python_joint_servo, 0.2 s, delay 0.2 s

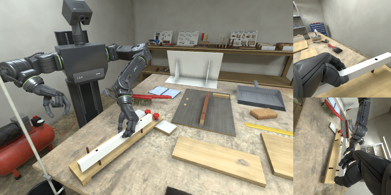R joints 83 73 -71 117 91 -57 -38, 509 -249 181, 44 -14 -89, 30 95 0, 28, tips 12 19 104, 20 60 105, 6 60 105, -8 34 56, -18 33 50. L joints 98 10 -113 73 59 -40 110, 664 -72 95, 13 -52 -85, -98 -22 -1, 13, tips 13 -27 104, 20 -52 106, 5 -52 105, -8 -36 47, -18 -35 43. Torso joints 599. Base. Camera 1089 -268 476, -72 53 -45, 61 79 -3
right.servo_j([1.445, 1.277, -1.236, 2.043, 1.596, -0.995, -0.656])
right.gripper.move(0.028)
right.move_thumb(0.012, 0.019, 0.104)
right.move_index(0.020, 0.060, 0.105)
right.move_middle(0.006, 0.060, 0.105)
right.move_ring(-0.008, 0.034, 0.056)
right.move_little(-0.018, 0.033, 0.050)
left.servo_j([1.712, 0.170, -1.971, 1.277, 1.037, -0.691, 1.921])
left.gripper.move(0.013)
left.move_thumb(0.013, -0.027, 0.104)
left.move_index(0.020, -0.052, 0.106)
left.move_middle(0.005, -0.052, 0.105)
left.move_ring(-0.008, -0.036, 0.047)
left.move_little(-0.018, -0.035, 0.043)
torso.move(0.599)
base.move(0.000, 0.000, 0.000)

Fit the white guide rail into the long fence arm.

right.gripper.move(0.029)
right.move_index(0.020, 0.061, 0.106)
right.move_ring(-0.008, 0.034, 0.055)
left.servo_j([1.707, 0.173, -1.971, 1.282, 1.026, -0.690, 1.929])
left.gripper.move(0.000)
left.move_thumb(0.015, -0.044, 0.098)
left.move_index(0.018, -0.044, 0.103)
left.move_middle(0.004, -0.044, 0.101)
